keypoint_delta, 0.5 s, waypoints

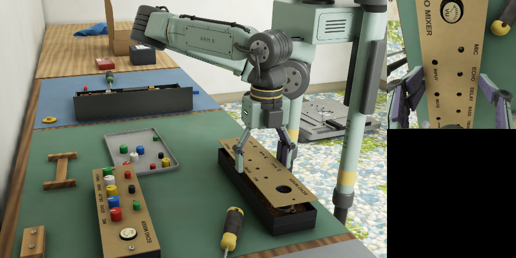R 144 412 762, 0 100 -1, -96 0 -28, 90. Base. Camera 487, 0 40 92, 100 1 0

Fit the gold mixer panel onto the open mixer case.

R500507498491499498509499503 B500500500
